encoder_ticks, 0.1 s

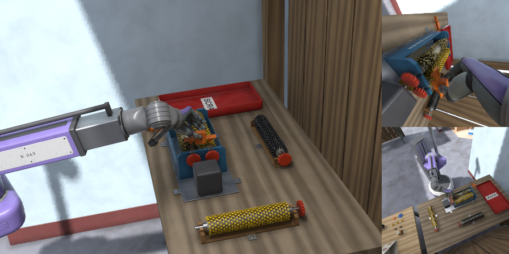R joints 33 101 109 47 -71 -119, 699 -257 164, 64 -26 -72, 38 93 0, 7, tips 17 39 121, 21 62 122, 3 60 123, -12 56 119, -28 59 108. Torso joints 510. Base. Camera -60 -1506 1042, 44 75 -50, 83 -55 -8
2419,3193,109,2584,1239,690,7,17,39,121,21,62,122,3,60,123,-12,56,119,-28,59,108,510,0,0,2048

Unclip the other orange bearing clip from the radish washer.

2428,3194,107,2588,1233,684,0,22,75,98,20,39,114,5,45,116,-12,56,119,-28,59,108,510,0,0,2048
